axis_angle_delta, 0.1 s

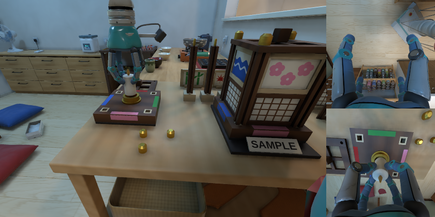R 502 -242 101, 0 0 -100, -6 100 0, 26, tips 0 -20 122, 20 0 122, 0 20 123, -20 0 123. L 337 381 332, 0 0 -100, 0 -100 0, 126, tips 0 73 123, 73 0 123, 0 -73 123, -73 0 123. Base. Head -41 30. Camera 146 -59 229, 66 -57 -50, -65 -76 0

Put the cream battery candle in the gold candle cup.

right position: 0.1 0.0 -1.2; gripper: 1.2; thumb: 0.0 1.4 -0.7; index: -1.9 0.0 -1.0; middle: 0.0 -2.1 -1.1; ring: 2.1 0.0 -1.1
left position: 0.0 0.0 0.0
base: 0.0 0.0 0.0
